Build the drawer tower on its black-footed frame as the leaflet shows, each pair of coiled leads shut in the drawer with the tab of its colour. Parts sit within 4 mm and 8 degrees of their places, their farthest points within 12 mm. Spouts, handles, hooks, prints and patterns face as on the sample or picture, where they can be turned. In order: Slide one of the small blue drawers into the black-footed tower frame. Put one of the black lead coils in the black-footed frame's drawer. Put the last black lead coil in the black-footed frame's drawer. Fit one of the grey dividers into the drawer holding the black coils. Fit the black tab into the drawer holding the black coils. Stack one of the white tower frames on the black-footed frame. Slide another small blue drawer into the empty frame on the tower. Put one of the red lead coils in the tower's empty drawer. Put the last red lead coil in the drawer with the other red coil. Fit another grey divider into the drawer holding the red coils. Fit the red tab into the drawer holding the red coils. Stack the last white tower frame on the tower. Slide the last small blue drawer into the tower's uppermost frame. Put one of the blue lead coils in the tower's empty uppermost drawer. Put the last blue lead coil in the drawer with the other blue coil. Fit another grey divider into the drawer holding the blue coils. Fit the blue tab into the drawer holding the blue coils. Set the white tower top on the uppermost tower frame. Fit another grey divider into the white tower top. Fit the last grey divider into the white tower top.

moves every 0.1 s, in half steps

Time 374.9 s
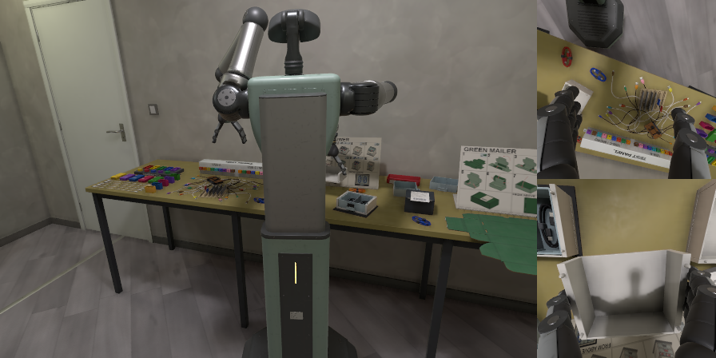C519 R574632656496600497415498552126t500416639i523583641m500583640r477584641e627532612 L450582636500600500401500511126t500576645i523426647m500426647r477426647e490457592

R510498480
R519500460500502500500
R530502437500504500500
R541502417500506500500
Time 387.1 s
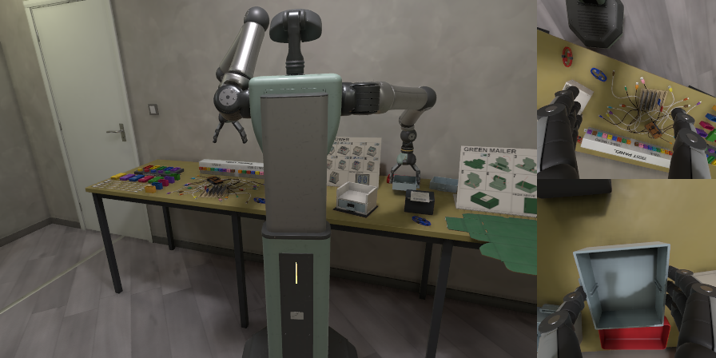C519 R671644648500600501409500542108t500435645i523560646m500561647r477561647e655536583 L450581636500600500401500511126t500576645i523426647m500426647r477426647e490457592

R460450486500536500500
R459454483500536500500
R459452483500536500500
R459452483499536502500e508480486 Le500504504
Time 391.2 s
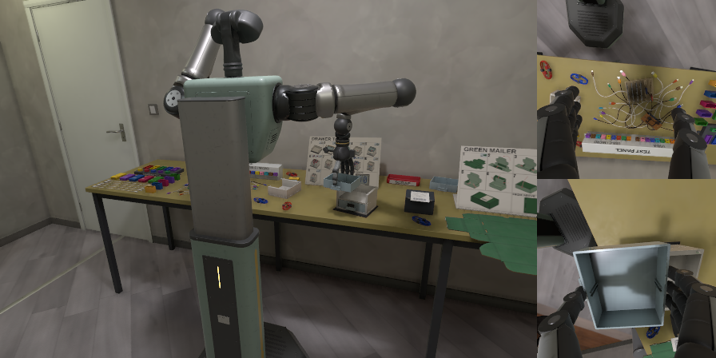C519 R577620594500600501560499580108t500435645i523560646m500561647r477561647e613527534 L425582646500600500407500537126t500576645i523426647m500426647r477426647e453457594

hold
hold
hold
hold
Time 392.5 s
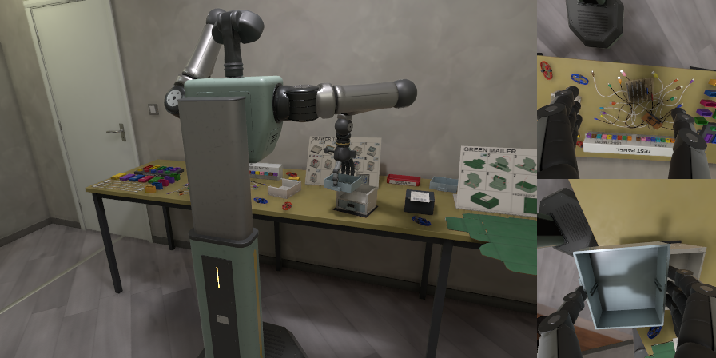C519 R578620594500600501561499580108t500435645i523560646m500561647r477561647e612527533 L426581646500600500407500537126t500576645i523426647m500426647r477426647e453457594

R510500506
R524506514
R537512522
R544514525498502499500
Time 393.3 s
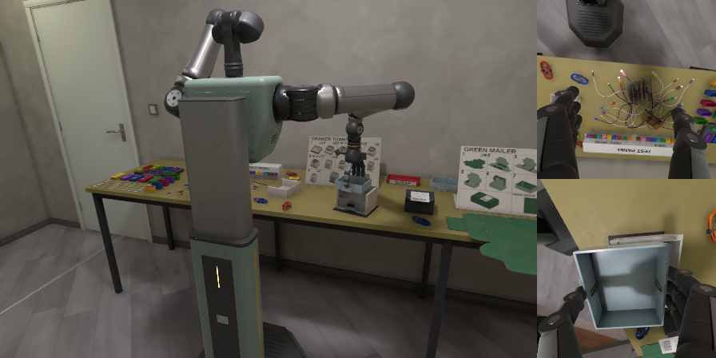C519 R593625602500600500562500579108t500435645i523560646m500561647r477561647e611528536 L426581646500600500407500537126t500576645i523426647m500426647r477426647e453457594

R510510506
R499512502
R498512499
R499510497
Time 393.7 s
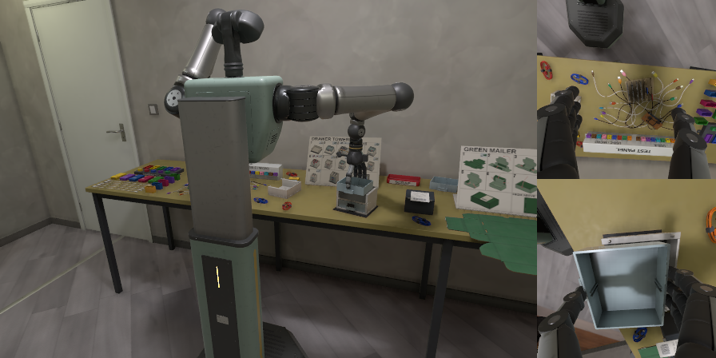C519 R594629603500600500562500579108t500435645i523560646m500561647r477561647e611530537 L426581646500600500407500537126t500576645i523426647m500426647r477426647e453457594

R497506497
R496500498
hold
hold
R498510499
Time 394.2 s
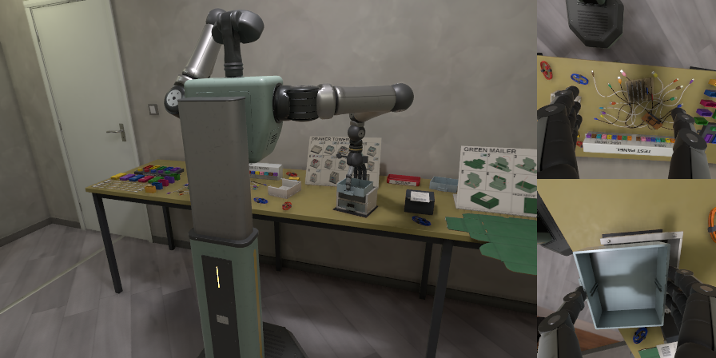C519 R594630603500600500562499579108t500435645i523560646m500561647r477561647e611530537 L426581646500600500407500537126t500576645i523426647m500426647r477426647e453457594

R498522499
R497530497e497508518
R497532497
R496526498500500500500
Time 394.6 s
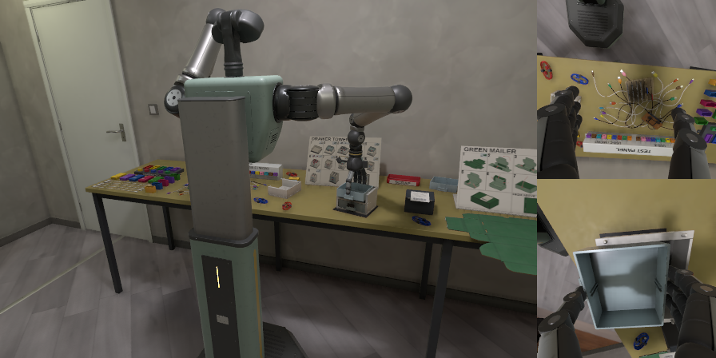C519 R594636603501600500562499579108t500435645i523560646m500561647r477561647e611532539 L426581646500600500407500537126t500576645i523426647m500426647r477426647e453457595

R496518498
R498506499
hold
hold
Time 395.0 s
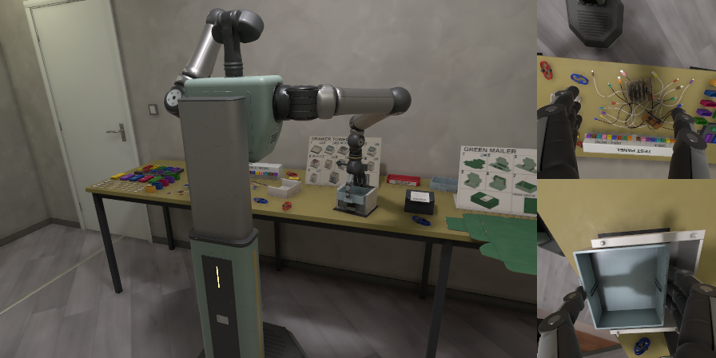C519 R594639603500600500562500579108t500435645i523560646m500561647r477561647e610533540 L426581646500600500407500537126t500576645i523426647m500426647r477426647e453457595

hold
R498498499t500504501i500497501m500498501r500498501
Rt500501500i500500501m500500501r500500501
Rt500499500i500501500m500501500r500501500
hold
Rt500499500i500501500m500501500r500501500
Rt500499500
Rt500495500i500504500m500504500r500504500
Rt500496500i500504500m500504500
Rt500498500i500504500r500503500
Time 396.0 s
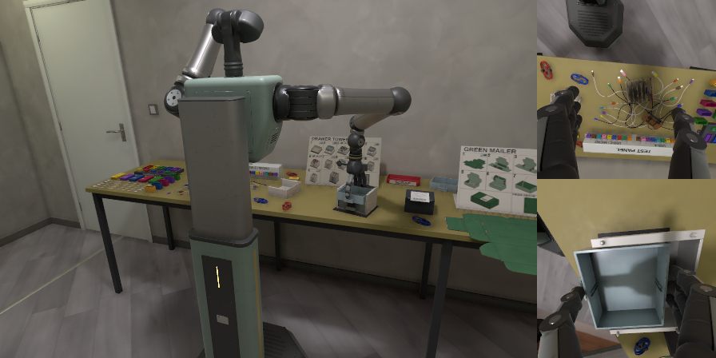C519 R594639603500600500562500579120t500429645i523567646m500567647r477567647e610533540 L426581646500600500407500537126t500576645i523426647m500426647r477426647e453457595

Rt500501500m500502500
R496494498506500496500
R495486496516500487500r500501500
R496480498519500484500
R501480503519500486500
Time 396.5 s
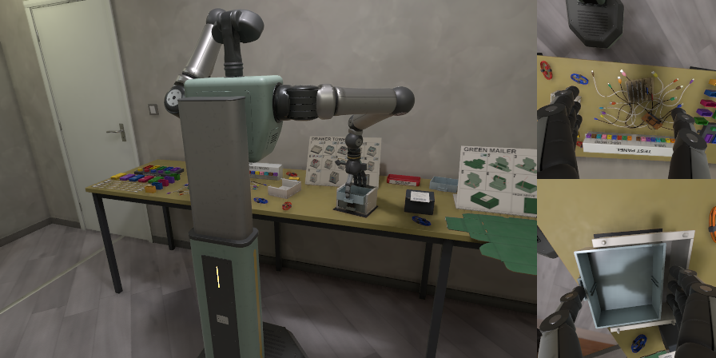C519 R594637603508599509561488578119t500431645i523568646m500568647r477568647e612533535 L426581646500600500407500537126t500576645i523426647m500426647r477426647e453457595

R507486514513500490500
R515494521
R516498524501500498500
R512500518
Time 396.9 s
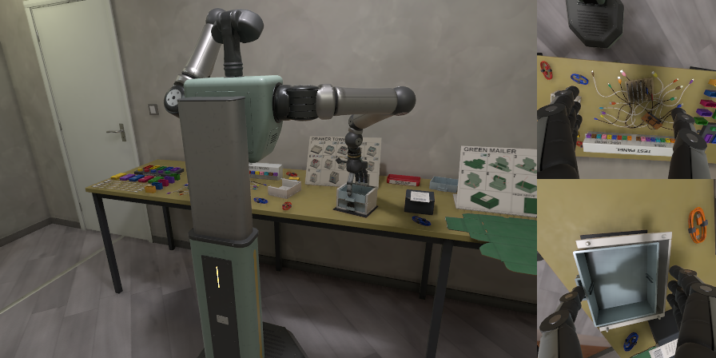C519 R598635607512598514561481577120t500430645i523568646m500568647r477568647e612533534 L426581646500600500407500537126t500576645i523426647m500426647r477426647e453457595

R505498509
R501496503
R495488496
R492472492
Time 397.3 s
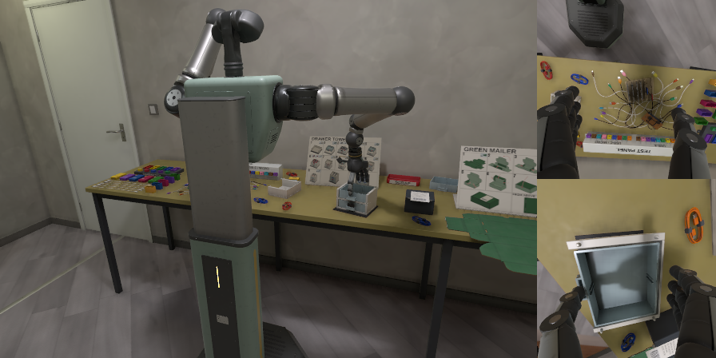C519 R598635608512598515561481577120t500430645i523568646m500568647r477568647e612533535 L426581646500600500407500537126t500576645i523426647m500426647r477426647e453457595

R488464497496500505500
R482468508485500511500
R479476513479500515500e487482557
R481482514481500514500
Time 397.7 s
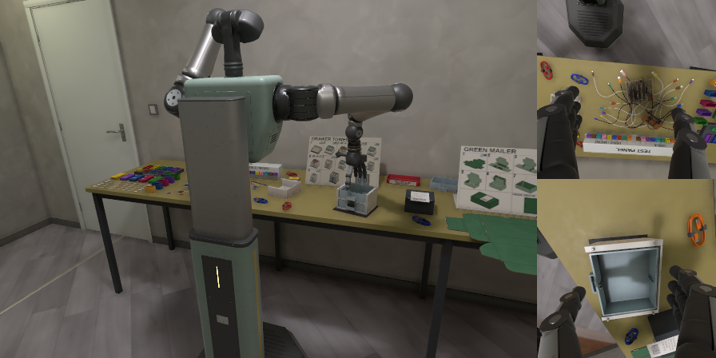C519 R595628609505600506562492578120t500430645i523568646m500568647r477568647e610530540 L426581646500600500407500537126t500576645i523426647m500426647r477426647e453457595

R486488507487500510500
hold
hold
R499498497500500500500
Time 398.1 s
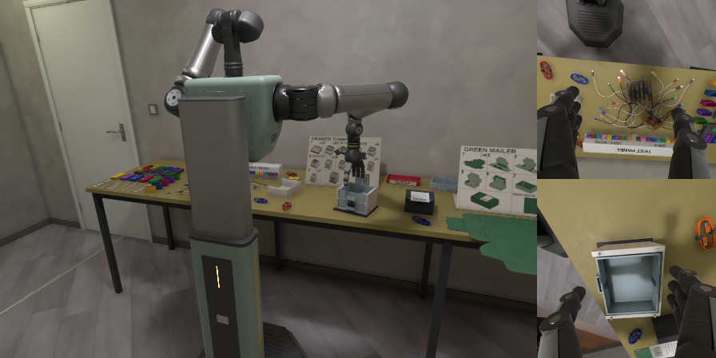C519 R594627610501600500562499579120t500430645i523568646m500568647r477568647e609529544 L426581646500600500407500537126t500576645i523426647m500426647r477426647e453457595

hold
hold
hold
hold
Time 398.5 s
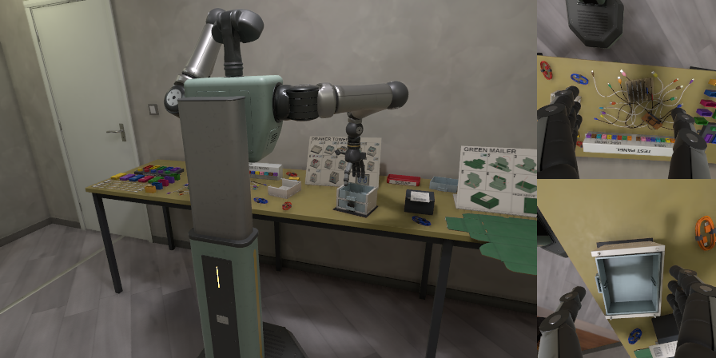C519 R594627610500600500562500579120t500430645i523568646m500568647r477568647e609529544 L426581646500600500407500537126t500576645i523426647m500426647r477426647e453457595

hold
R499500497
hold
hold
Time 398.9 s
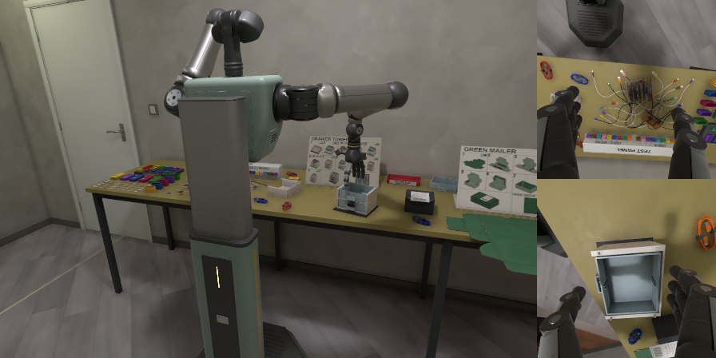C519 R594628610500600500562500579120t500430645i523568646m500568647r477568647e609529544 L426581646500600500407500537126t500576645i523426647m500426647r477426647e453457595

hold
R496498500500454500500t500504500i500496500m500497500r500498500
R496498498500410500500t500507500i500493500m500494500r500494500
R498496499500392500500t500510500i500490500m500491500r500491500e496484509
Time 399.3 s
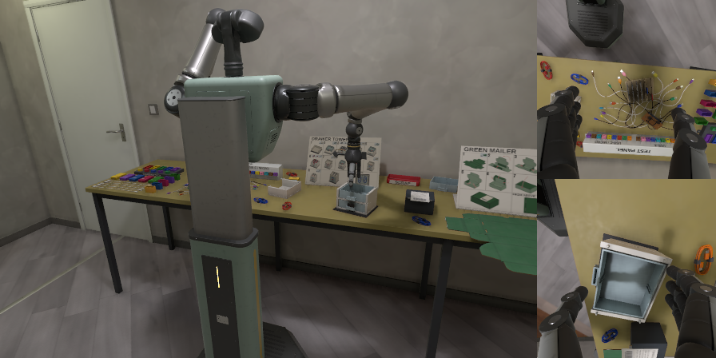C519 R594628610500600500523500597110t500435645i523562647m500563647r477564647e609528544 L426581646500600500407500537126t500576645i523426647m500426647r477426647e453457595

R496496500500396500500t500510500i500489500m500490500r500490500
R483498499500430500500i500489500m500489500r500490500
R466502499500466500500t500506499i500489500m500489499r500490499
R442504500500476500500t500505499i500489500m500489499r500490499
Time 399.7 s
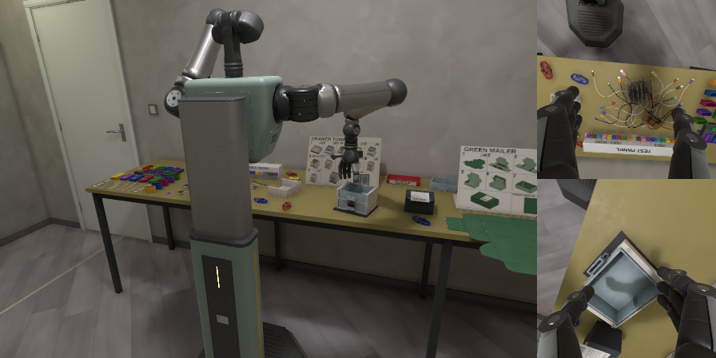C519 R589628610501600500478500598088t500444645i523549647m500550647r477551647e609526546 L426581646500600500407500537126t500576645i523426647m500426647r477426647e453457594

R423506503500472500500t500506500i500489500m500489500r500489500
R407510505500468500500t500508500i500489500m500489500r500489500
R401512505500466500500t500509500i500495500m500495500r500489500e475502555
R410514504499466502500t500510500i500495500m500495500r500495500
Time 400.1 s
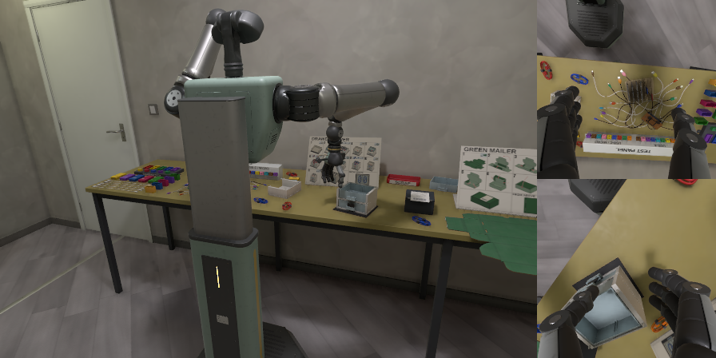C519 R570631612501600500455500589071t500452645i523539647m500540646r477539646e605527555 L426581646500600500407500537126t500576645i523426647m500426647r477426647e453457594

R421516502499468502500t500510500m500496500r500496500
R424520501500466500500t500499500i500499500m500499500r500499500
R424522501500464500500t500506500i500495500m500494500r500494500
R421524502500466500500t500501500i500499500m500499500r500499500
